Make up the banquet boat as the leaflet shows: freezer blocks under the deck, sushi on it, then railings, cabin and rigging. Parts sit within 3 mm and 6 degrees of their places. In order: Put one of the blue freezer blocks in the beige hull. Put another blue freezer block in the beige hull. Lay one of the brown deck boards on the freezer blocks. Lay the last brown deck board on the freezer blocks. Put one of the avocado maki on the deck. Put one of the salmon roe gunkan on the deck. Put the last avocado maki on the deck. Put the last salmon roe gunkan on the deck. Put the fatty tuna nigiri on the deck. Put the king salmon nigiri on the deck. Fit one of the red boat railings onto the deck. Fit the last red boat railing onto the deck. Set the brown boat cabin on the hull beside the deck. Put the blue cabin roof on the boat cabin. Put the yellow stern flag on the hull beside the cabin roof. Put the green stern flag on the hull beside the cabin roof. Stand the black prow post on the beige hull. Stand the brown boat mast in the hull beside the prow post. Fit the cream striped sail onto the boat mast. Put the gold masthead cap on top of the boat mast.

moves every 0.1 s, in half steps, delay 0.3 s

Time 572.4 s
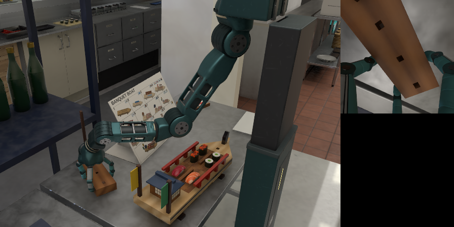C527 R433698491500600500590500457093t500451653i558533652m458524652e511641504

R498502492500470502500
R500502494500478500500
R500502496500486500500
hold
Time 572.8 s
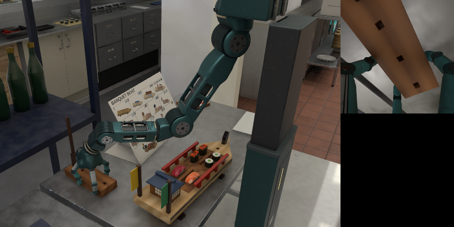C527 R432700489500600500599500489093t500451653i558533652m458524652e512642506

R500500498500498500500
R500500498
hold
hold
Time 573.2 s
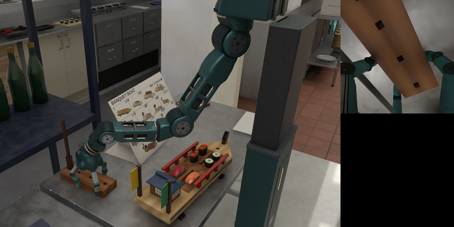C527 R431700488500600500600500500093t500451652i558533652m458524652e513642506

R500500500
R500502500500500502500
R502502500500500504500
hold
hold
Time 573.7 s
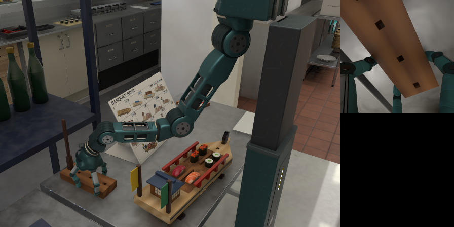C527 R431701487499600500600501500092t500451652i558533652m459524652e513642506

R500498500
hold
hold
hold
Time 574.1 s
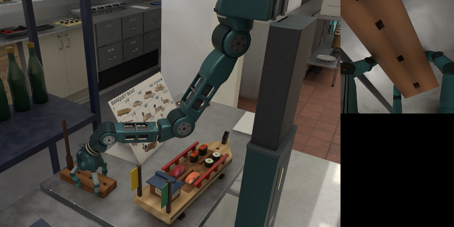C527 R431701487498600500600502500092t500451652i558533652m459524652e514642506

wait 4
Rt500507499
Rt500503500i475486500m511494499
Rt500490502i488493502m497502502
Rt500482501i502501501m482510501
R500500500t500479499i505503500m479512499
Rt500481498i507504499m478513497
Rt500490499i506503499m489506498
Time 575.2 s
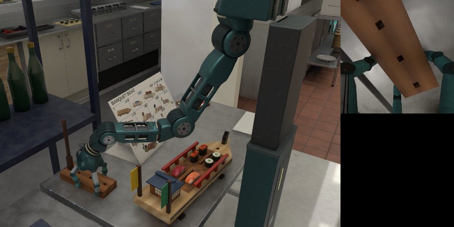C527 R431701488498600500600502500097t500447654i558533652m457525653e514642506

Ri502501500m497502500
hold
Rt500501500
hold
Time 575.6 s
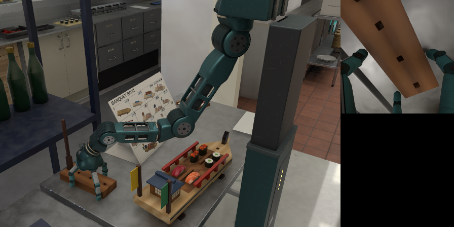C527 R431701487498600500600502500133t500426652i564537652m435538652e514642506

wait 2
R500494500
R500482500
R500460500
R502446500
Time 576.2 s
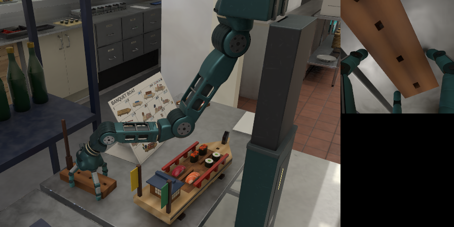C527 R431701487498600500600502500131t500426652i564537652m436537653e514642506

R502452500
R500470500
R498492500
R500508500
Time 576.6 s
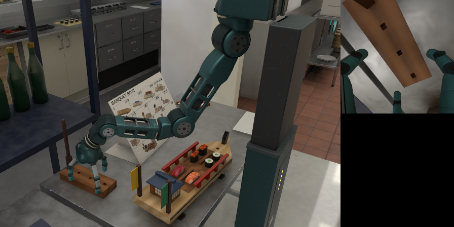C527 R432692487497600500600503500131t500426652i564537653m436537653e514642506

R500508500
hold
hold
R500500500t500502500i498499500m502499500
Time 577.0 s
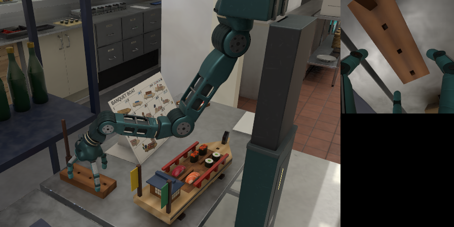C527 R432691487498600500600502500131t500426652i564537653m436537653e513642506

Rt500508500i493496500m506496500
Rt500511500i490494500m509495500
Rt500510500i490494500m509495500
R500500500t500507500i490494500m510495500
Rt500504500i490494500m510494500
Rt500504500i490494500m510494500
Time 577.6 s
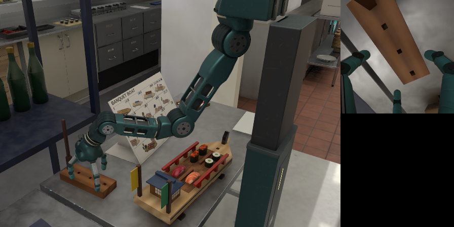C527 R431691487498600500600502500118t500433652i558534652m441534653e513642506

Rt500506500i490494500m510494500
Rt500508500i490494500m510494500
Rt500509500i490494500m510494500
Rt500508500i490494500m511494500
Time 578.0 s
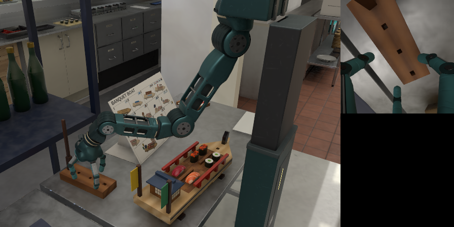C527 R431691487498600500600502500095t500440652i546527652m453527653e513642506

Rt500511500i490494500m511494500
Rt500512500i496497500m505497500
Rt500512500i496498500m505497500
Rt500502500
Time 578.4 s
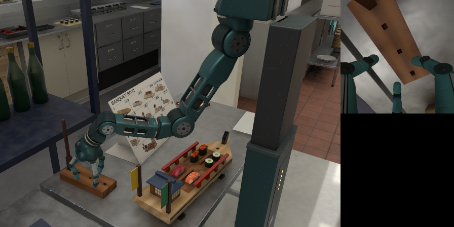C527 R431691487498600500600502500071t500450652i535520653m464521653e513642506

Rt500505499i489494497m511494497
Rt500502500i499499500m501500500
Rt500505500
Rt500501500i503501501m497501501
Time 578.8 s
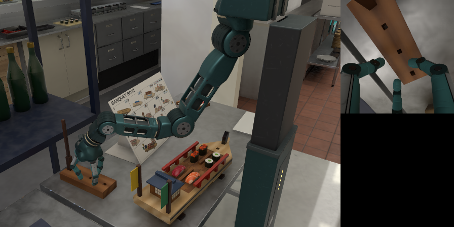C527 R431691487498600500600502500053t500463653i529517653m471517653e513642506

R500502500t500503500i503501500m498501500
Ri501501500
R500502500
R500502500
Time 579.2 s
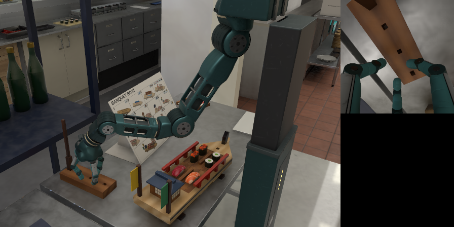C527 R431691487498600500600502500047t500466652i527515652m473515653e513642506

R500502500
R500502500
hold
hold
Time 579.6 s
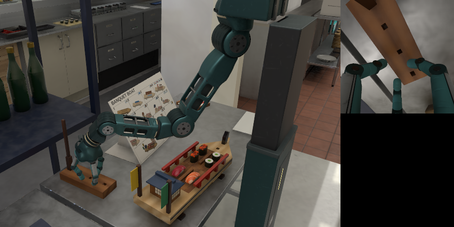C527 R431691487498600500600502500047t500468652i528516652m473516652e513642506

hold
R500490500e500490500
R500474500e500474500
R500458500e500462500
R500450500e500458500
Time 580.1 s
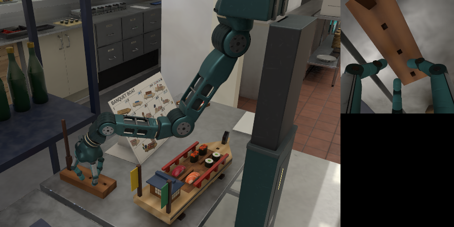C527 R431691487498600500600502500047t500468652i528516652m473516652e513642506

R500450500e500458500
R500456500e500458500
R500470500e502460500
R500486500e502474500
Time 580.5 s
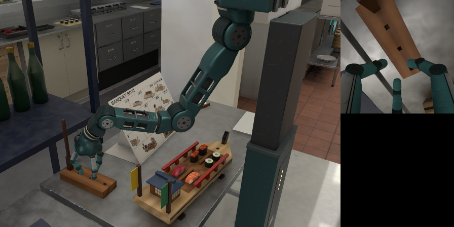C527 R431683487498600500600502500047t500468652i528516652m473516652e513635506

hold
hold
hold
hold
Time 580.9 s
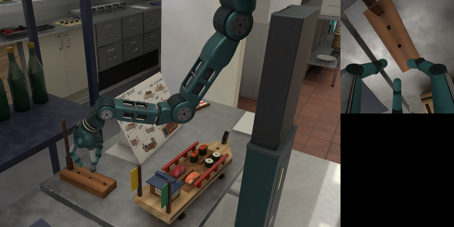C527 R431676487498600500600502500047t500468652i528516652m473516652e513627506

R504490508496504498500
R508476518492510496500
R516456536484520492500
R524436552476528488500
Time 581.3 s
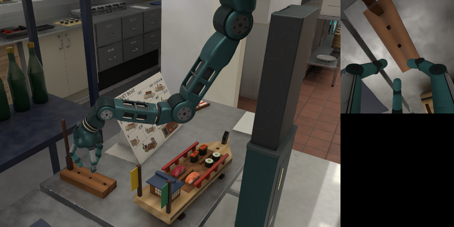C527 R431677487498600500600502500047t500468652i528516652m473516652e513627506

R530418568470532488500
R535408576468534488500
R539406582468532490500
R539408584468530492500
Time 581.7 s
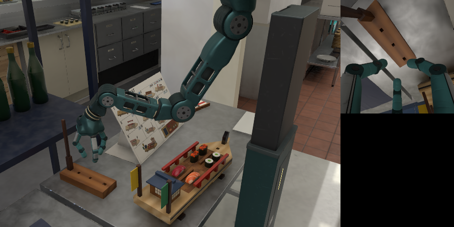C527 R435667494502599488599496486047t500468652i528516652m472516652e514628511

R535412590472526496500
R531416596474524500500
R529424602478522502500
R525434610482520504500
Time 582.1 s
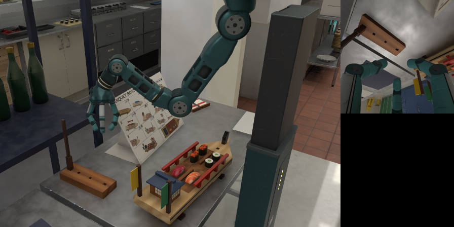C527 R443648510502593464592485465047t500468652i528516652m472516652e513628521

R521452618484520504500
R517468622486522502500
R513486618488526500500
R507502604490526502500
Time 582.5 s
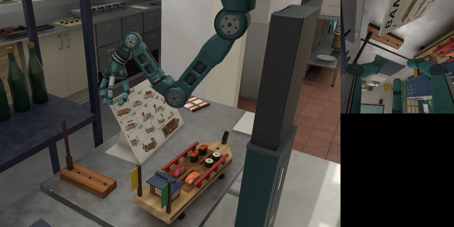C527 R449631532492586449586480453047t500468652i528516652m472516652e511625535

R500514568494520502500
R496520532498512500500
R494518506
R496510496
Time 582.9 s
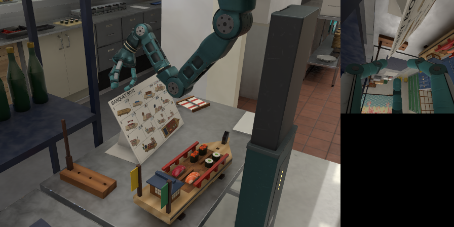C527 R451627557480580444576476440047t500468652i528516652m472516652e514622549

R498504496
hold
hold
hold
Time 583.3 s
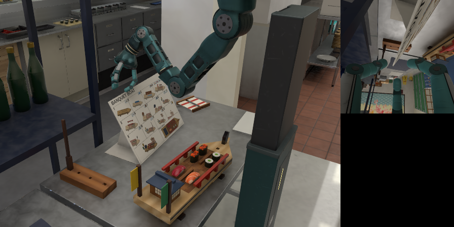C527 R450631561478580444573476436047t500468652i528516652m472516652e515623550

R500508490
R500516480
R496526472498502502500
R494532470
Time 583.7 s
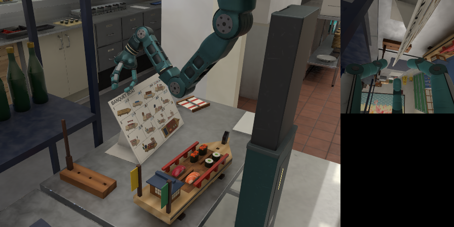C527 R450631561478580444573476436047t500468652i528516652m472516652e515623550

R494536470
R490536472
R490532476
R492526482
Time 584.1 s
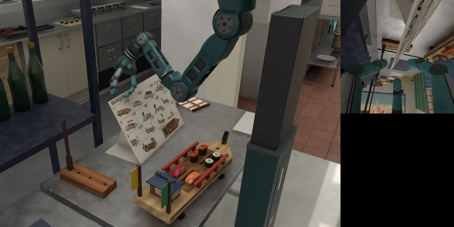C527 R450636555476579443573476436047t500468652i528516652m472516652e518626545

R496518488
R498510492
hold
hold
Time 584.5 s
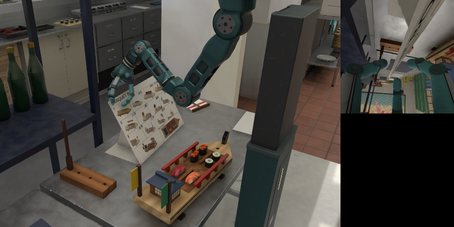C527 R448643550477579443573476436047t500468652i528516652m472516652e520628541

hold
Rt500504500i496498500m504498500
hold
Rt500504500m504498500
Rt500504500i496498500m504498500
Rt500504500i496498500m504498500
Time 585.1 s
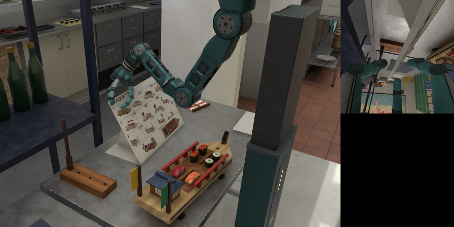C527 R447644549476579443573476436046t500469652i527516652m473516652e521629540

Rt500504500m504498500
Rt500504500i496498500m504498500
Rt500504500i496498500m504498500
Rt500504500i496498500m504498500
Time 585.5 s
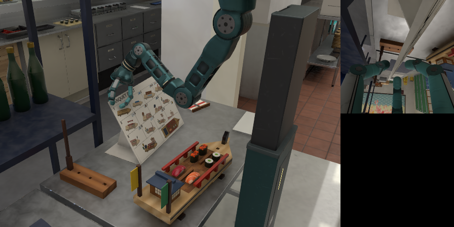C527 R447644549476579443573476436035t500474652i522513652m478513652e521629540

Rt500504500i496498500m504498500
Rt500504500i496498500m504498500
Rt500504500i496498500m504498500
Rt500504500i496498500m504498500
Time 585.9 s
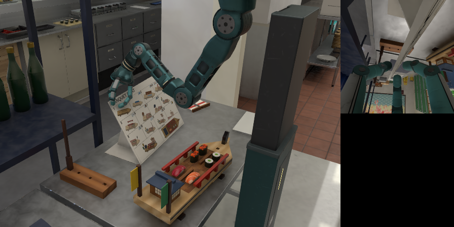C527 R447644549476579443573476436025t500479652i518511652m482510652e521629540

Rt500504500i496498500m504498500
Rt500504500i496498500m504497500
Rt500504500i496498500m504498500
Rt500501500i498499499m502499499
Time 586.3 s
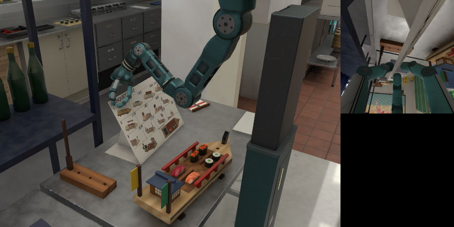C527 R447644549476579443573476436016t500484652i514508652m486508652e521629540

Rt500505498i494496496m507496496
Rt500508495i489494493m512493493
Rt500510494i488493492m513493492
R498502500i490494494
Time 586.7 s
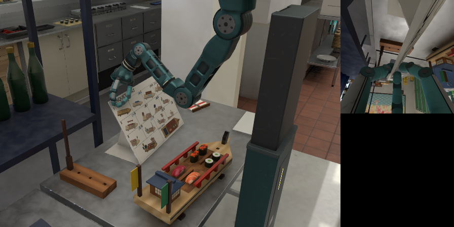C527 R447644549476579443573476436009t500487653i511506652m489506653e521629540

R496502500t500511495
R492500496i491495495
R486500494500502500500
R480500490500504500500
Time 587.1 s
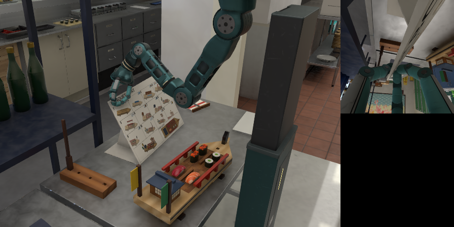C527 R447644549476579443573476436002t500487652i507504649m493504650e521629540

R476500488500504500500
R474500486502504500500
R470500486502506500500
R468500486500506500500
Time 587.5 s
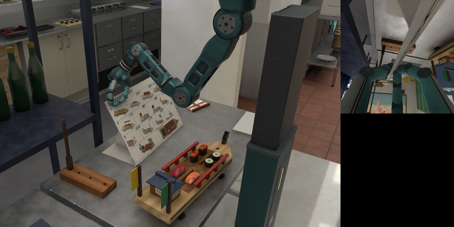C527 R444644548476579443572475435002t500487652i506504650m494504650e519628539

R470500486500506500500
R474500488
R478500490500504502500
R482500492
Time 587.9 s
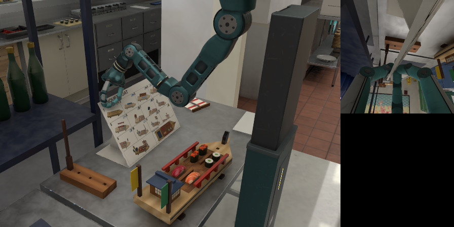C527 R438644545474579445569475432002t500487652i506504650m494504650e516627538

R488502494
R492502496502502500500
hold
hold
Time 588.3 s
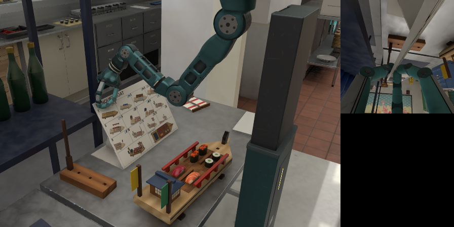C527 R433644543473579445568475431002t500487652i506504650m494504650e513626537

hold
Rt500509495i494496496m507496495
Rt500499498i504502500m496502500
Rt500487500i516509502m484509502
Rt500485500i520511503m480511503
Rt500484501i518510503
